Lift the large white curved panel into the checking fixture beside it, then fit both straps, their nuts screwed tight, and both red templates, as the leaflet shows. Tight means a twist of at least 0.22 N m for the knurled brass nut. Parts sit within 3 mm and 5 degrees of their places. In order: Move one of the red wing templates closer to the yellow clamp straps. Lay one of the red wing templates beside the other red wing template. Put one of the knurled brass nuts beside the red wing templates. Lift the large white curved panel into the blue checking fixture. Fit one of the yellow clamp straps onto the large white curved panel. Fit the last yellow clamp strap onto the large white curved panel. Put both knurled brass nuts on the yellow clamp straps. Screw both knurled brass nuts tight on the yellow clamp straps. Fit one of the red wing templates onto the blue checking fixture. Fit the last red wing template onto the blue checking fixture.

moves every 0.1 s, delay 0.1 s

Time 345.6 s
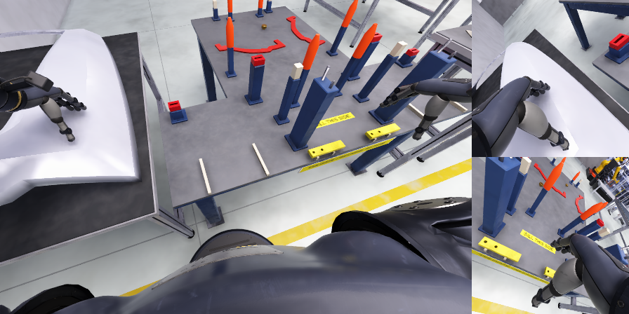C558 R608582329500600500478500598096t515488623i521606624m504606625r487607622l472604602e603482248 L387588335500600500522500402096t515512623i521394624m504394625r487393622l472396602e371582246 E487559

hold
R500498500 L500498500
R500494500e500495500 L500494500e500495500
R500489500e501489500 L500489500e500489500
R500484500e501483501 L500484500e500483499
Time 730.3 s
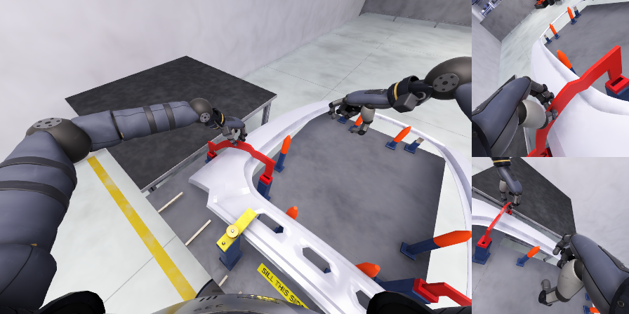C550 R580583350495600507443491582034t515513609i515581610m507543574r490540566l479539560e634551259 L501620369509600501421508439004t515459624i524438624m506442625r490457556l478458551e411560312 E500550

hold
L500502500
L499504501
L499505501
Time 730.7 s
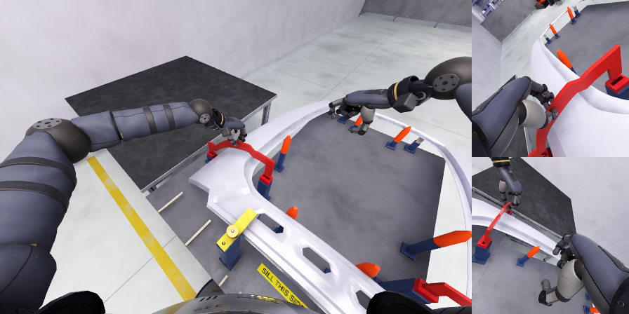C550 R580583350495600507443491582034t515513609i515581610m507543574r490540566l479539560e634551259 L501621370509600501421508439004t515459624i524438624m506442625r490457556l478458551e411561312 E500550

L499504501
hold
hold
L500500500
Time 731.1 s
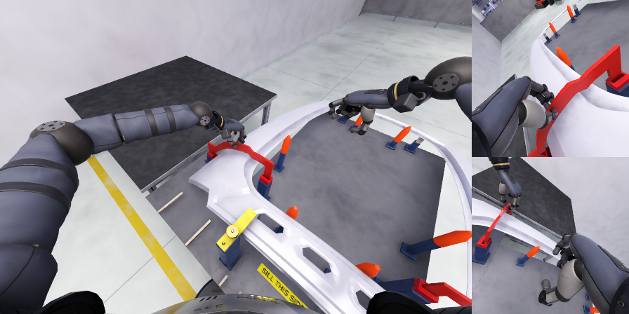C550 R580583350495600507443491582034t515513609i515581610m507543574r490540566l479539560e634551259 L500623370509600501421508439004t515459624i524438624m506442625r490457556l478458551e411562311 E500550

L500502500
L500502499
L500502499
L499501498
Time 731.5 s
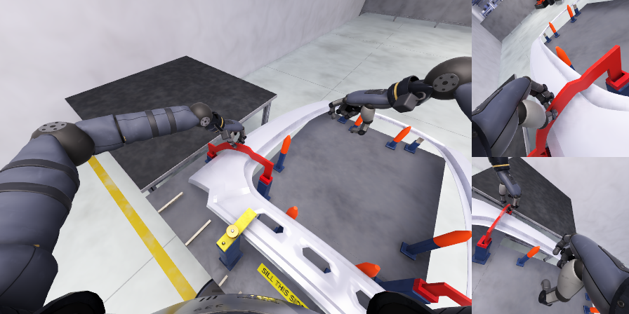C550 R580583350495600507443491582034t515513609i515581610m507543574r490540566l479539560e634551259 L501624370509600501421508439004t515459624i524438624m506442625r490457556l478458551e411563311 E500550

hold
L499500498500500501500
L499500498
L499501498
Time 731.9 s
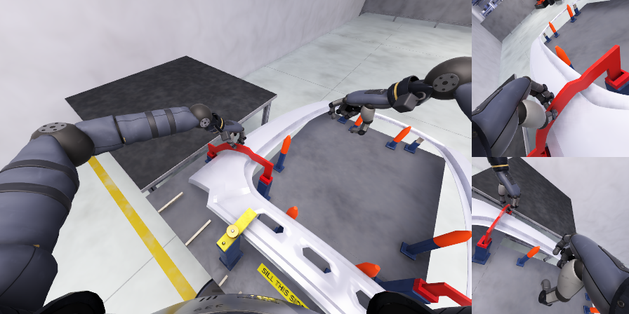C550 R580583350495600507443491582034t515513609i515581610m507543574r490540566l479539560e634551259 L500624370509600501421508439004t515459624i524438624m506442625r490457556l478458551e411563311 E500550

hold
L500502500
L501501501
L502501501t501488496m500509496
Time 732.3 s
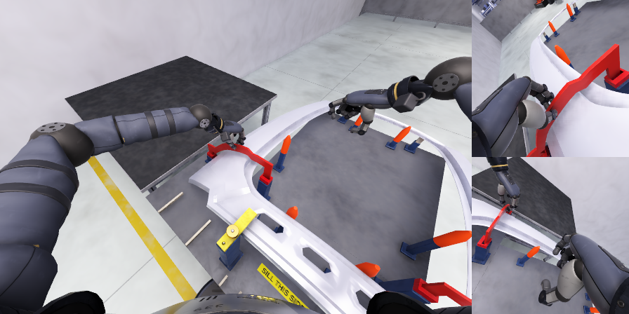C550 R580583350495600507443491582034t515513609i515581610m507543574r490540566l479539560e634551259 L500625370509600501421508439004t514459624i524438624m506442625r490457556l478458551e411563312 E500550

L503501501t501486495i499504500m499510496
L501502499t502484494i499505499m499511495
L500503497t502483493
hold
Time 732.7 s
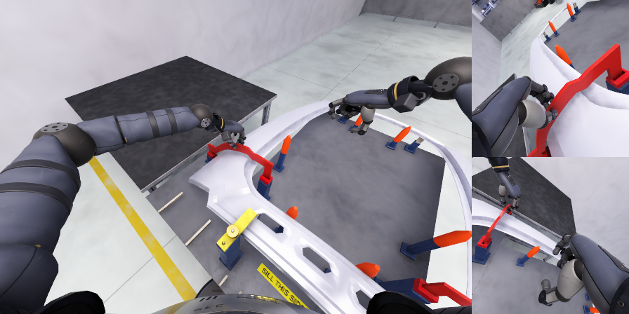C550 R580583350495600507443491582034t515513609i515581610m507543574r490540566l479539560e634551259 L500625370509600501421508439004t514459624i523438625m506442625r490457556l478458551e412563312 E500550

L500503498500500500500
hold
hold
L501501499
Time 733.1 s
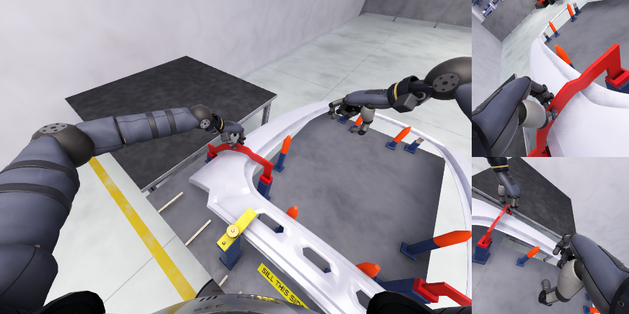C550 R580583350495600507443491582034t515513609i515581610m507543574r490540566l479539560e634551259 L500625370509600501421508439003t514458624i523438625m506442625r490457556l478458551e411563311 E500550

hold
L502501500
L503501500e502497501
L503501501
hold
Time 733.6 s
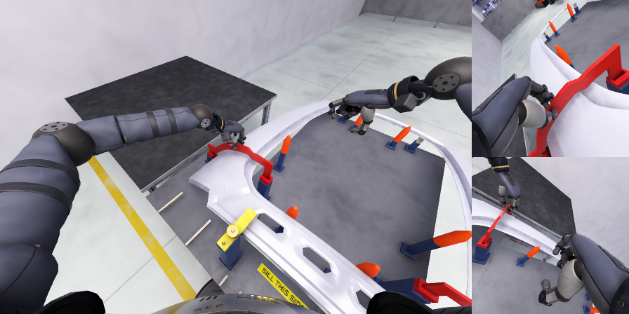C550 R580583350495600507443491582034t515513609i515581610m507543574r490540566l479539560e634551259 L501625371509600501421508439003t514458624i523438625m506442625r490457556l478458551e412562312 E500550

hold
L500501498
L499501497
L499501496
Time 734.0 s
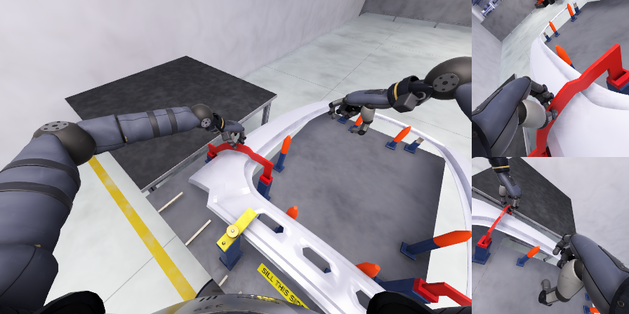C550 R580583350495600507443491582034t515513609i515581610m507543574r490540566l479539560e634551259 L500625370509600501421508439003t514458624i523438625m506442625r490457556l478458551e412562312 E500550

L499501496
L499502497
L499502497
hold
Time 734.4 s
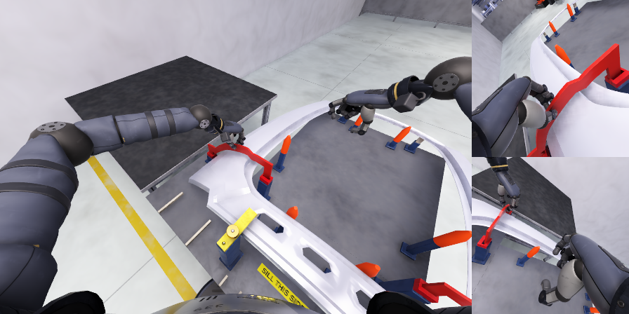C550 R580583350495600507443491582034t515513609i515581610m507543574r490540566l479539560e634551259 L500625369509600502421508439003t514458624i523438625m506442625r490457556l478458551e411562311 E500550

hold
L502503500
hold
L503503500
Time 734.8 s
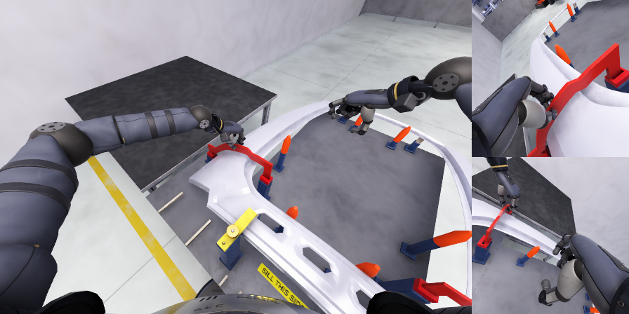C550 R580583350495600507443491582034t515513609i515581610m507543574r490540566l479539560e634551259 L500625370509600502421508439003t514458624i523438625m506442625r490457556l478458551e411562311 E500550

hold
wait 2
L501501499
L501498499501501500500
L501495499
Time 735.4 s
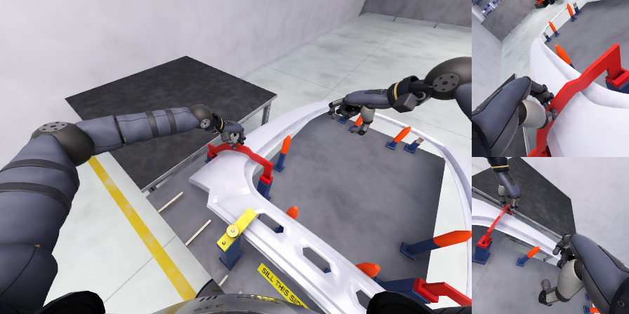C550 R580583350495600507443491582034t515513609i515581610m507543574r490540566l479539560e634551259 L500625370509600502421508439003t514458624i523438625m506442625r490457556l478458551e411562311 E500550

L501494499501501500500
R500499499 L501494500
Lt500489496i500503499m500508496
L499497499
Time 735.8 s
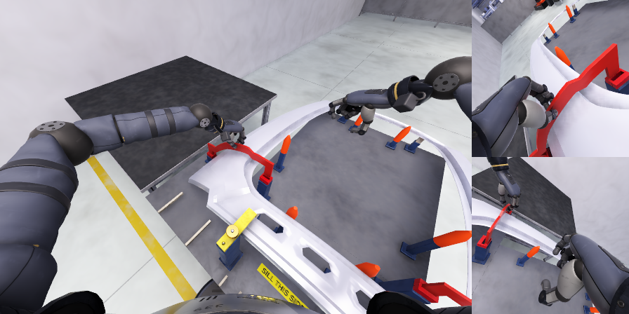C550 R580583350495600507443491582034t515513609i515581610m507543574r490540566l479539560e634551259 L500623370509600503421509440004t515459624i523438625m506442625r490457556l478458551e411562312 E500550

L499498498
hold
hold
L500500499
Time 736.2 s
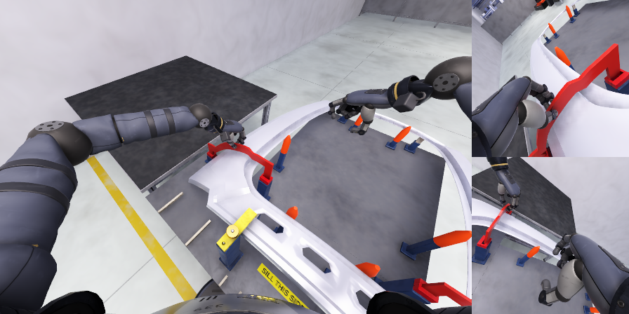C550 R580583350495600507443491582034t515513609i515581610m507543574r490540566l479539560e634551259 L500623369509600503421509440004t515459624i524438625m506442625r490457556l478458551e411562311 E500550

L500501499
L499502499
L499501499
L499501499
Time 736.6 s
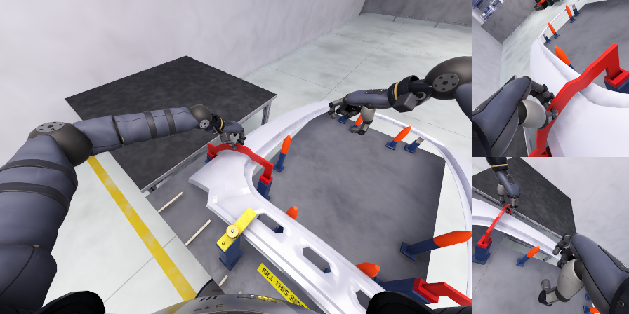C550 R580583350495600507443491582034t515513609i515581610m507543574r490540566l479539560e634551259 L500624369509600503421509440004t515459624i524438625m506442625r490457556l478458551e411562311 E500550

L500501499
L501502500
hold
Lt501488495
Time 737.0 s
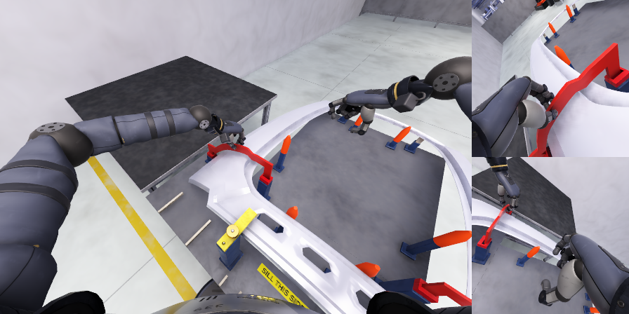C550 R580583350495600507443491582034t515513609i515581610m507543574r490540566l479539560e634551259 L500625370509600503421509440004t515459624i523438625m506442625r490457556l478458551e411563311 E500550

Lt501486495i499504499m499509496
Lt501484493i499505498m499510495
Lt501483493i499506498
Lm500511495
L500498499
L500495500
L501493500501501500500
L501491500t500489496i500503499m500508496
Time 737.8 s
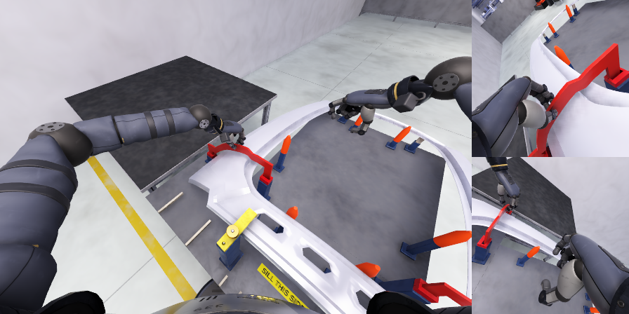C550 R580583350495600507443491582034t515513609i515581610m507543574r490540566l479539560e634551259 L500624369509600503420509440004t515459624i523438624m506442625r490457556l478458551e411562311 E500550

L500493499
L499496498
hold
hold
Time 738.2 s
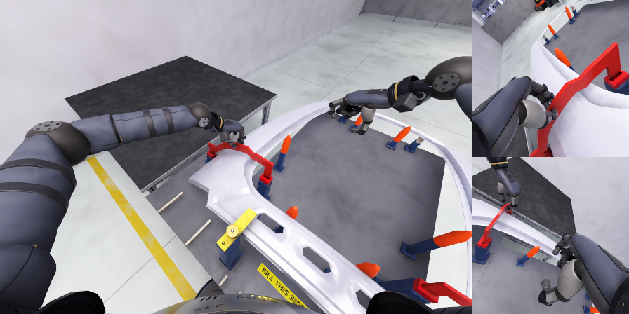C550 R580583350495600507443491582034t515513609i515581610m507543574r490540566l479539560e634551259 L500622369509600503420509441004t515459624i524438624m507442625r490457556l478458551e410561311 E500550

hold
L499500500
L499501500
L499501500
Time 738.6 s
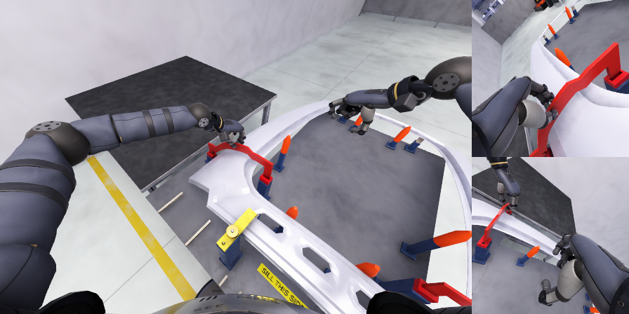C550 R580583350495600507443491582034t515513609i515581610m507543574r490540566l479539560e634551259 L500623369509600503420509441004t515459624i524438624m507442625r490457556l478458551e410562311 E500550

L500501500
L500501500501500500500
L500501499501500501500
L501501499501500501500
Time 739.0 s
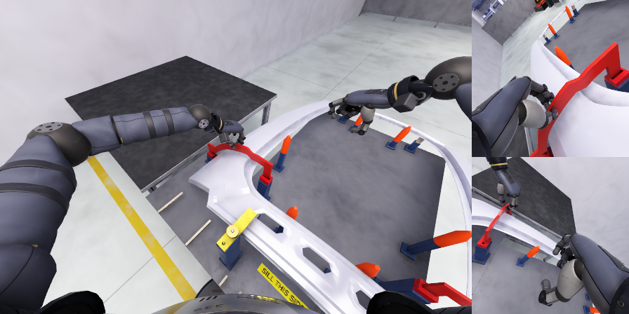C550 R580583350495600507443491582034t515513609i515581610m507543574r490540566l479539560e634551259 L499624369508600504420509441004t515459624i524438624m507442625r490457556l478458551e410562311 E500550

L501501499501500501500
L500502499
L500502499
L500502499
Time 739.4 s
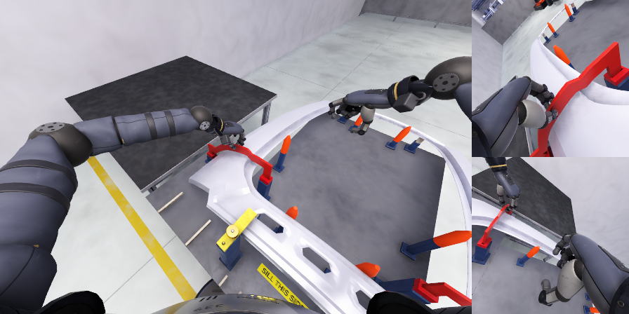C550 R580583350495600507443491582034t515513609i515581610m507543574r490540566l479539560e634551259 L500625369507600505420509441004t515459624i524438624m507442625r490457556l478458551e411562311 E500550

hold
L499502499
Lt501486495m499509496
L500502500t501484494i499504499m499510495
Lt501483493i499505499m499511495
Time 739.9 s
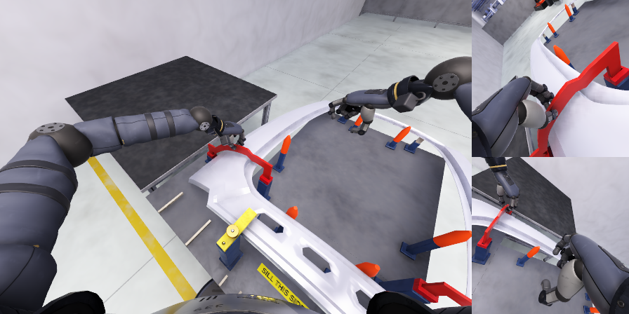C550 R580583350495600507443491582034t515513609i515581610m507543574r490540566l479539560e634551259 L500625369508600505420509441004t515459624i524438624m507442625r490457556l478458551e410563311 E500550

hold
L500500499e499495500
L500498498501500501500
L501498498t500486495i500504499m499510495
